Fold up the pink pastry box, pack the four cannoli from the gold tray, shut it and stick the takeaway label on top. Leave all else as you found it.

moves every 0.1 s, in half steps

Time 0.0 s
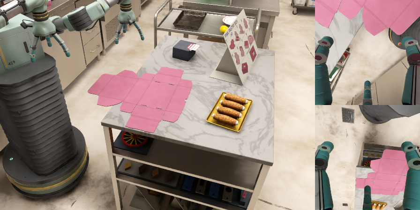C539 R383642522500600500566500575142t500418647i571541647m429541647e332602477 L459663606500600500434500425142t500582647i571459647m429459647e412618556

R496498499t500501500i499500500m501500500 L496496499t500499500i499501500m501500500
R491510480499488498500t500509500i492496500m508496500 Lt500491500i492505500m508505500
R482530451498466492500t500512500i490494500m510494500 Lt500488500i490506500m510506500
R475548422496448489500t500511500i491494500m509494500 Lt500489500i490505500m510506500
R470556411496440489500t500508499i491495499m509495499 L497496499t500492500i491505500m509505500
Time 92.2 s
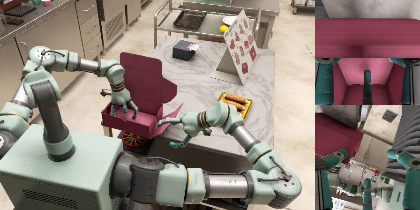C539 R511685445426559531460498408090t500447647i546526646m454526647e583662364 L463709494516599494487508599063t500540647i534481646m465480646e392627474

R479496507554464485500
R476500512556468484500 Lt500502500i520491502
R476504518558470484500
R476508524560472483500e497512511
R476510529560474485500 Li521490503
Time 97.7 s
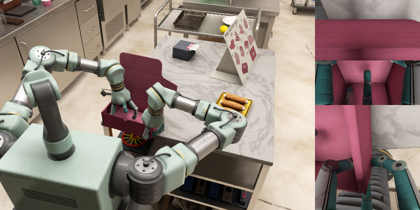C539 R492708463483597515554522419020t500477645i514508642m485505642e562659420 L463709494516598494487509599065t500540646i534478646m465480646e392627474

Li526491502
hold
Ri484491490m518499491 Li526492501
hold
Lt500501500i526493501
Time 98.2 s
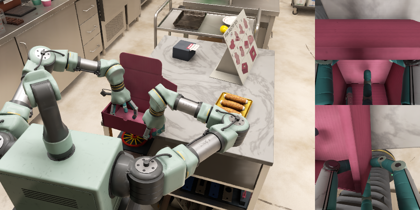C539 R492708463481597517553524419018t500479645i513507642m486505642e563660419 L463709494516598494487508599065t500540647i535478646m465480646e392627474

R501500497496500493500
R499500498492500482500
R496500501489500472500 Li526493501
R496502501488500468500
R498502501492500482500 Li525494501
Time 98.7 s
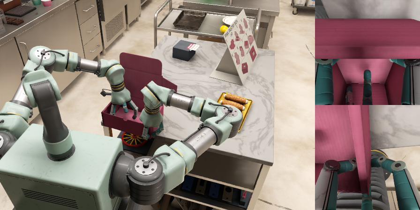C539 R491708463495599511555512418016t500481644i512507643m487506642e557655426 L463709494516598494487508599066t500541647i535479646m465480646e392627474

R502502499500500500500t500515492i485490490m518498492 Li525494501
R506500498505500515500 Li525494502
R508500498509500522500
R508500498510500524500
R508498498510500524500t500514493i485489490m518499491 Li525494502
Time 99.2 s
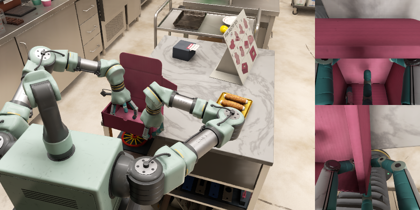C539 R492708463487598514554519418015t500482643i512507642m487506642e561658422 L464709494516598494487508599066t500541647i535479646m465480646e392627474

R508498498508500518500
Rt500513493m519500491 Lt500499500
Li525495502
Ri486491491
R500496500501500502500
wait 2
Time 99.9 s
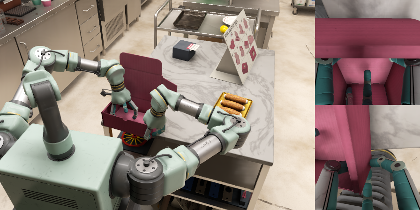C539 R492708463479596517552525419014t500482643i512506642m488507642e564661418 L464709494516598494487509599066t500541647i535479646m465480646e392627474

R500498500498498494500i486492491m517498491
R498500501493498483500 Lt500498500
R496500501489498472500
R494502502488500468500
R498500501i486492491 Li525495502
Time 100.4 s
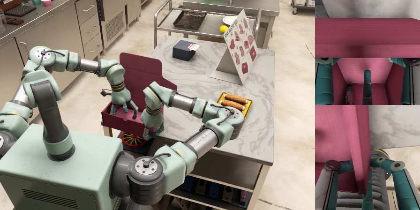C539 R492709463492599511556514418013t500483642i511507642m488508642e558656425 L464709494516598493487509599065t500540647i535480646m465480646e392627474

R502500499500500500500m517497492
R506498498507500515500i485492491m516497492
R508498498510500524500
R508498498510500524500
R508498498510500526500 Lt500500501
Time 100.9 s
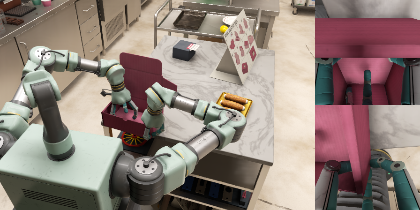C539 R492709463485598514554520418012t500484642i511506642m488507642e562659421 L464709494516598493487509599065t500540647i535480646m465480646e392627474

R506496498508500518500
Ri487493491m517497491
Ri489494492m515495491 Lt500501500
Rm514494492
Ri489494493
hold
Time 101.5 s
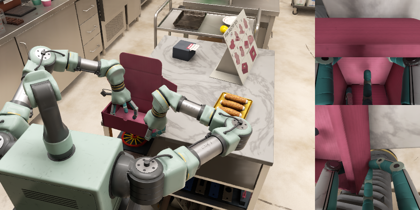C539 R492709462477596517552527419011t500484642i509506641m490509642e565662417 L464709494516598493487509599065t500540647i535480647m465480646e392627474

R501496502499500496500
R499498503496500489500m514494492 Lt500501499
R497498503492500482500 Lt500502499
R496500501491500480500m514493492
R498500501494500489500 Lt500500501
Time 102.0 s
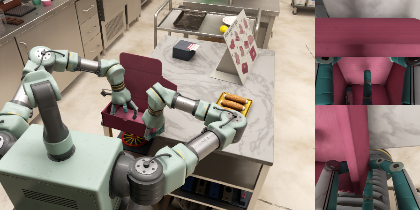C539 R492709462487598512555517418010t500485642i508506641m490508642e561659421 L464709494516598493487509599066t500542646i535480647m465480646e392627474

R502498499502500506500 Lt500499500
R506498498508500518500i490495494m513493492
R508498498510500526500 Lt500499500i525494501
R506498498509500520500m513493492
R504496501t499515493i488493493m516492491
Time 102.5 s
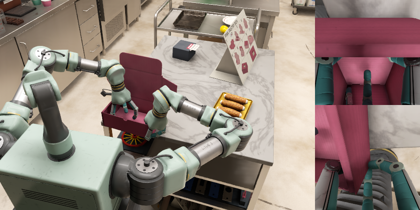C539 R492709462475595517552527419008t500484642i507506640m491507641e565662416 L464709494516598493487509599065t500540647i535480647m465480646e392627474

hold
Rm515492491
Ri488492492
Lt500498500i517496502m501501500
R501498502t499511494i493495496m510495494 L491504497t500490500i496504501m508505500
R500498500t499509496i496496498m507496497 L491474497501500497500t500488500i490506500m510506500
Rt499507497i499498500m505498498 L497444499499486498500t500488500i490506500m510506500
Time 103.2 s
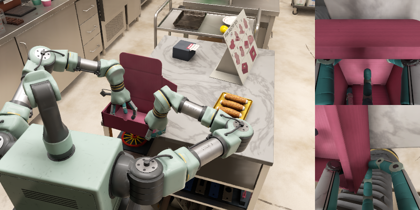C539 R493709462475595517552528419008t500484643i507506641m491507642e566663415 L463709494516599493487509599053t500533647i532482647m471483646e392626474

Rt499506498i500498501m504498499 L510418499497468499500t500488500i488506499m510506500
Rt499505498i501499501m503498499 L522416495494454500500t500488500i488506500m510506500
Rt499504498i501499501m502498499 L529426493490448503500t500488500i489506500m510506500
Rt499507498i499497500m504496499 L535438491490444503500t500495500i491505500m509505500
Rt499507498 L541448489490444503500t500496500m505503500
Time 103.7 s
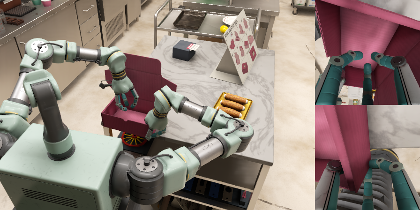C539 R493709462475595517552528419009t500484644i509507643m491507643e566663415 L467693493517598494456513589019t500516647i516491647m485491647e394617470

Rt499507498 L544458488490444503500t500498499i497502499m502501499
R497500499t499506497 L550466484490446503500t500493498i494504497m505503497
Rt499506497 L553474481490446503500t500499499i499501499m501501499
Rt499506497 L557480480490446503500t500497499i495503498m505503498
R498500501t499506497m503496498 L558486477490444503500t500503501i502499501m499499501
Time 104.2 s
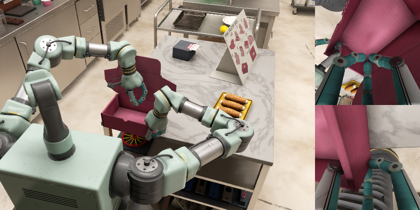C539 R493709462475595517552528419009t500485645i509506643m491507644e566663415 L479686490517598494423517562009t500512645i510494645m489494645e405613467

Rt499506497 L558490477490446503500t500502501
Rt499506497 L568504470492458502500t500502501m498498502
Rt499506497 L579518466496476501500i501499501
L568522470m499500501
L538512482
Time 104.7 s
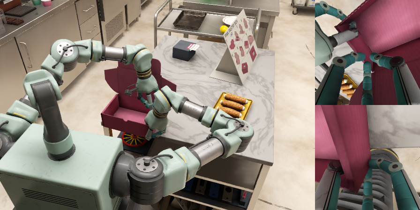C539 R493709462475595517552528419009t500485645i509506643m491507644e566663415 L495687484516598494409518537012t500514646i512493646m488493647e420615463

Rt499505497i500498500m502497498 L510502493
hold
Ri499498500m503496498
hold
Rt499506498i499497499
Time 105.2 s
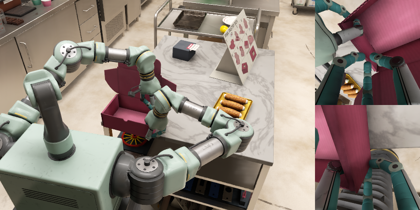C539 R493709462475595517552528419009t500485644i509507644m491506643e566663415 L496688483517598494409518537012t500514646i512493646m488493647e421616463

Rt499506498
L493498498
hold
L493498498
hold
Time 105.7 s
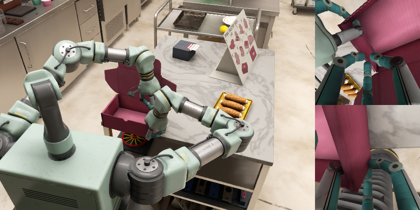C539 R493709462475595517552528419009t500485645i509507644m491506643e566663415 L496688483517598494409518537012t500514646i512493646m488493647e421616463

hold
hold
L503510501500496500500
L506524504500492500500
L506530504
L503526503500496500500
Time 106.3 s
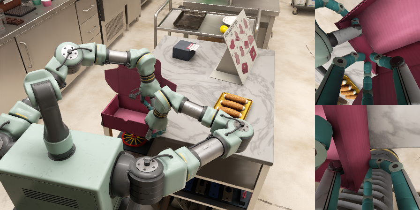C539 R493709462475595517552528419009t500485645i509506644m491506643e566663415 L497691484517598494408518534012t500514646i512493646m489494646e422617463

L500528500
Rt499504498i500498500m500498500 L498534501i500499501m499499501
Rt500503499i500499501m498499501 L497534499
Rm498500501 Lm498498502
Rt500505498i498498500m500499500 Li499498502
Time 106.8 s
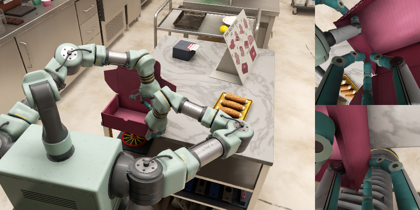C539 R492709462475595517552528419009t500485645i511506645m491505644e566663415 L497692484518598494408519534012t500514646i513494645m489494645e422619464

Ri497498499m502499500 L497530499499500504500
Rt500504499m503499499 Li499498503
Lm498498503
Rt500505498i495496498m505498498 L497526499m497498503
Rt500510495i488492494m510494494 L496502501
Rt500513493i484490490m514492491 L490474501i500499503
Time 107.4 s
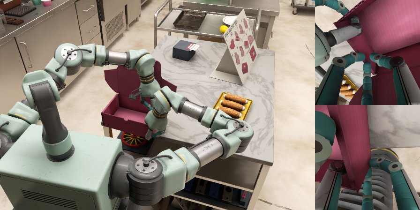C539 R492709462475595517552528419008t500486645i510507645m492505644e566663415 L497691484518598494408519534012t500514646i512493646m488493646e422619464

Rt500515491i482489487m516491488 L468450506
R501498502t500517490i480488485m519490486 L437432507m499500500
R514498512500502500500t500518489i478487484m520490485 L399440507i500501498m501501499
R530498528500504500500 L376460506
R545498542500506500500t500512494i485490490m514494491 L364476508m501501499
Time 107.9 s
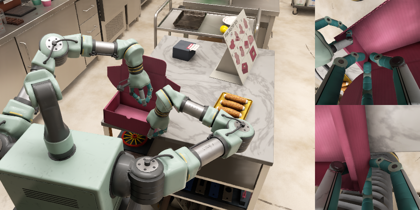C539 R495709465475595517551528419005t500488644i509506644m493505643e566663414 L482681486517598494408518534013t500514646i512493647m487492647e407609464

R551498547500506500500i484490489 L362482508
R551498547500506500500t500514492i482488487m516492489 L363482510e381476496
R550498545500506500500t500516491i480488486m517491488 L365482510t500504500i504498500m497498500
R550498545502506499500t500517490i479487484m518490486 L376484512500506500500t500513500i511494500m489494500
R551498547502508499500i478487483m518490486 L392486518503514497500t500520500i518490500m482490500
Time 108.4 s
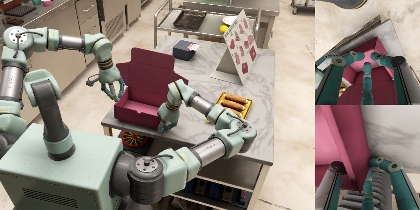C539 R505709474476595518548528417005t500487645i510506644m494505643e568661413 L455678489517598494408518534016t500516646i514492646m486492647e380604463

R549498547500508500500t500517490 L418490518505526496500t500520500i518490500m482490500
R546498546500506500500i477487483 L438490516508536493500
R533498530 L452492513508542493500
R517498513 L456492514510544491500
L458494513510544491500
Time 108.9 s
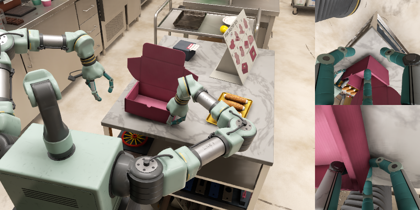C539 R515709483477595519544528415005t500488644i510506644m494505643e567660413 L438676493521598495421520558060t500538646i533481647m467481647e365606462

Rt500513493i482490488m514492490 L460494513510544491500
Rt500505498i494496497m505497497 L463494514510544493500
Rt500499500i501500500m499500500 L467494515510544493500
Rt500498500i502501500m498501500 L469494516510544491500
R499494498t500497499i503502500m497502500 L473496515510544491500
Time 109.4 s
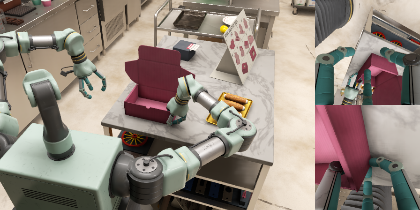C539 R516709483477595519544528415009t500485645i511506645m492506643e567660413 L430675497526596494447519582061t500538646i533481647m467481647e356610461

R498470501t500497499i503502500m497502500 L477496514510544491500
R497442505t500486500i513508501m486508502 L480496515512544490500
R497424503t500486502i513508502m485508503 L484496516512544490500
R498426501t500490502m486507503 L488496516510544491500
R501432497t500496501 L495496516510544491500
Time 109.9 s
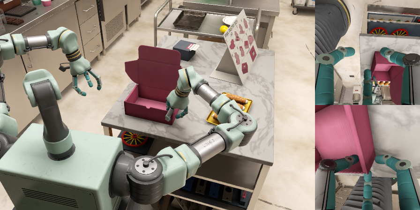C539 R515698484477595519544528415039t500471646i524514646m478513645e567654414 L426675501531595492479515597061t500538646i533481647m467481647e353614462

R501438497m496502501 L499496515510542491500
R501456497 L501498510506530494500
hold
Rm499500500 L499498498
hold
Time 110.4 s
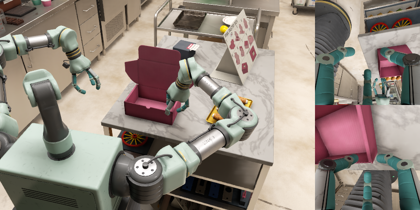C539 R516690484477595519544528415044t500470646i526515647m474515646e567649415 L426675503533594489499512599061t500538646i533481647m467481647e353616463

hold
hold
hold
R501498497
L501498497
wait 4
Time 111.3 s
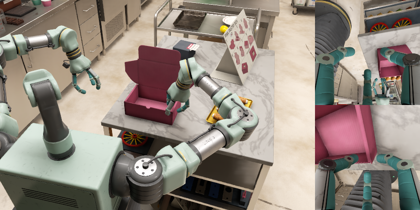C539 R516690484477595519544528415044t500470646i526515647m474515646e567649415 L426675503533594489499512599061t500538646i533481647m467481647e353616463

R524476490495518497500t500491500i508504500m492504500 L463498463
R549454482490536495500 L427498429e416496453
R567444474486550494500i507504500 L397496401502500499500
R567450472485554492500m497502500 L393496394
R570466476483554493500 L395498395
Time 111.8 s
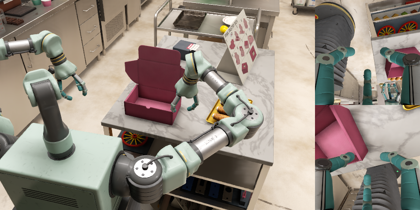C539 R526683480484597517522520405061t500461646i533519647m466519646e569643411 L412674489533594490499511599061t500538646i533481647m467481647e335616452

R571478479483552493500 L402500403
R573492479483552493500 L433500433
R572502477483552493500
R572516477485552492500 L493498490
R575528478485552492500
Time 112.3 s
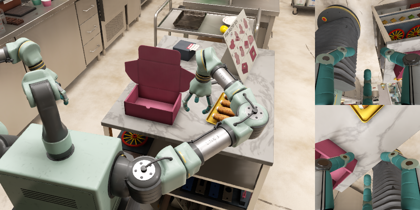C539 R542681476494599509482507402062t500461646i534519647m466519646e571640407 L398675476533594490499511599061t500538646i533481647m467481647e321620441

R574542476485552492500
R568548476486550494500
R545536483490534495500
R522518491495518497500
hold
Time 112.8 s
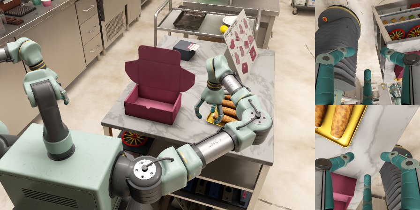C539 R555690472500600500453500412062t500461646i534519647m466519646e573642404 L398675476533594490499511599061t500538646i533481647m467481647e321620441

hold
hold
B503498500
B512493500
B524485499
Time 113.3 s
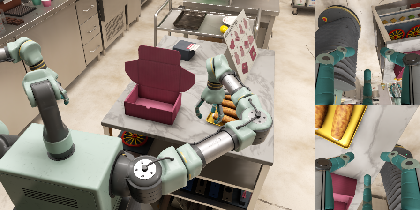C539 R556689472500600501453501412062t500461646i534519647m466519646e575643406 L399674477533594490499511599061t500538646i533481647m467481647e323620443

B536477499
B544472499
B548470499
B547471499
B542474499
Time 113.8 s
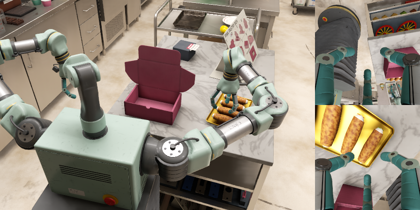C539 R576691492500600500452500412062t500461646i534519647m466519646e593643423 L419675497532594489500512599061t500538646i533481647m467481647e342620462

B533479499
B522487499
hold
hold
hold
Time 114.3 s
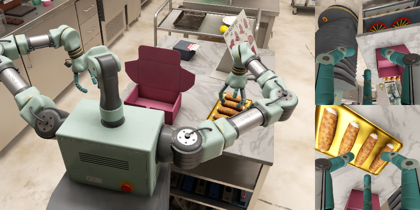C539 R584690499500600500452500412062t500461646i534519647m466519646e602642431 L427675505533594489500511599061t500538646i533481647m467481647e349620470

hold
hold
hold
hold
hold
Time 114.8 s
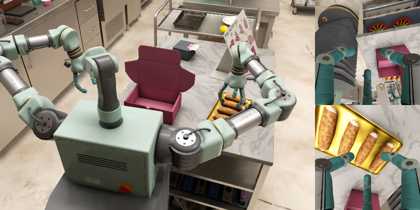C539 R584690499500600500452500412062t500461646i534519647m466519646e601643431 L427675505533594489500512599061t500538646i533481647m467481647e350620470

hold
hold
hold
R500504500i499500500m501500500
R498534501500498500500t500502500i497498500m503498500
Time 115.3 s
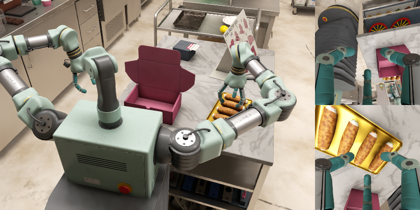C539 R583690499500600500452500412062t500461646i534519647m466519646e601643431 L427675504533594489500511599061t500538646i533481647m467481647e350620470

R496564501500496500500t500506499i492495498m507496498
R496576501t500501500i498499500m502499500
R498568501t500500501i501501500m499501500
R497556499i503502501
R499548496
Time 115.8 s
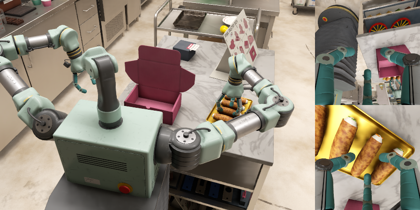C539 R583704499500600500454500411057t500463647i531518646m469518646e601650431 L427675504533594489500511599061t500538646i533481647m467481647e350620470

R499530496
hold
hold
Rt500506500i496498500m503498501
R499498498i491495500m509494501
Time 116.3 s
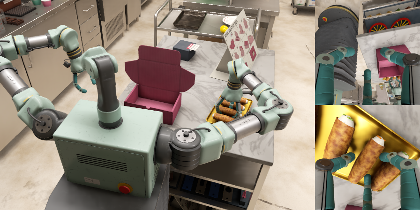C539 R583709499500600500454500411057t500464647i531518647m468518646e602653431 L427675504533594489500511599061t500538646i533481647m467481647e350620470

Rt500506499i495497500
Rt500502500i495497500m505497500
Rt500504499i498498499m502499499
Rt500507498i494496498m506496497
Rt500510497i490494496m510494496
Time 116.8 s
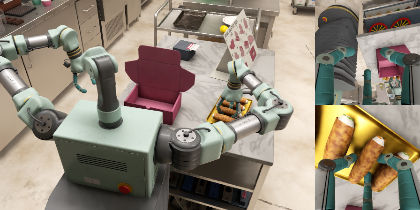C539 R583709499500600500454500411044t500468647i525515647m475515647e602653431 L427675504533594489500511599061t500538646i533481647m467481647e350620470

Rt500511496i489493495m511493495
Rt500511497
Ri493494497
hold
hold
